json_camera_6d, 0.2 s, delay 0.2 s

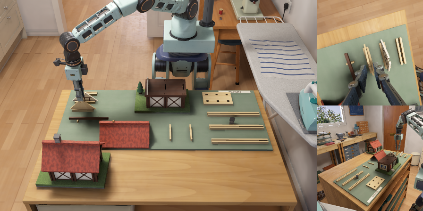R -356 -47 1525, 0 74 68, 2 -68 74, 20. Base. Camera 1069, 0 -75 -66
{"arm": {"position": [-0.356, -0.047, 1.525], "rotation": [-1.000, -0.014, 0.013, 0.019, -0.677, 0.736], "gripper": 0.020}, "base": [0.000, 0.000, 0.000]}

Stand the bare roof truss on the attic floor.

{"arm": {"position": [-0.359, -0.043, 1.527], "rotation": [-1.000, -0.016, 0.005, 0.014, -0.673, 0.739], "gripper": 0.020}, "base": [0.000, 0.000, 0.000]}
